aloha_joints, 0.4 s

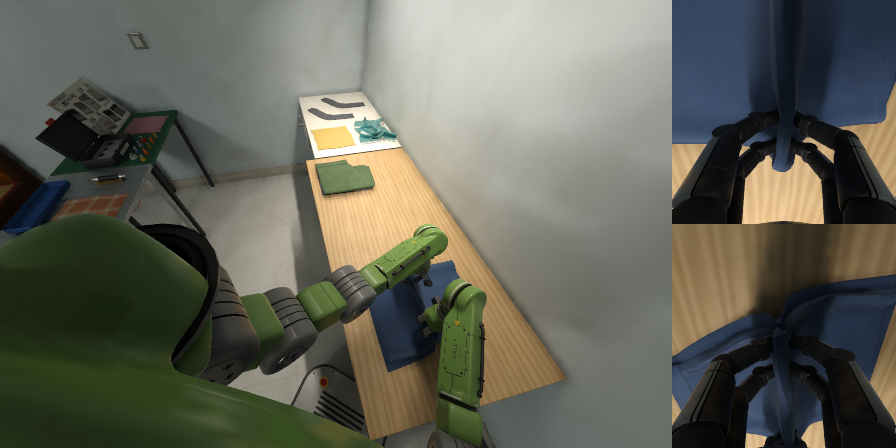R joints -8 -24 46 79 136 124 15, 412 -153 867, 0 0 -100, -63 78 0, 3, tips 19 -10 145, 18 9 145, -18 9 145, -18 -9 145. L joints -27 25 26 36 33 -106 9, 550 -41 863, 0 1 -100, -62 78 1, 4, tips 18 11 145, 18 -9 144, -18 -11 144, -18 11 144. Torso joints 810. Base. Camera 101 33 1650, 56 28 -78, 45 -89 0
[-0.473, 0.435, 0.457, 0.632, 0.580, -1.854, 0.161, 0.03, 0.018, 0.011, 0.145, 0.018, -0.009, 0.144, -0.018, -0.011, 0.144, -0.018, 0.011, 0.144, -0.136, -0.427, 0.801, 1.377, 2.380, 2.172, 0.270, 0.03, 0.019, -0.010, 0.145, 0.018, 0.009, 0.145, -0.018, 0.009, 0.145, -0.018, -0.009, 0.145, 0.810, 0.000, 0.000, 0.000]

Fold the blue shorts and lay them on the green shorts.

[-0.473, 0.446, 0.444, 0.610, 0.565, -1.822, 0.145, 0.00, 0.018, -0.010, 0.134, 0.018, 0.020, 0.127, -0.018, 0.020, 0.126, -0.018, -0.020, 0.126, -0.135, -0.423, 0.791, 1.365, 2.397, 2.143, 0.287, 0.00, 0.019, 0.012, 0.133, 0.018, -0.023, 0.126, -0.018, -0.022, 0.126, -0.018, 0.023, 0.125, 0.841, 0.000, 0.000, 0.000]
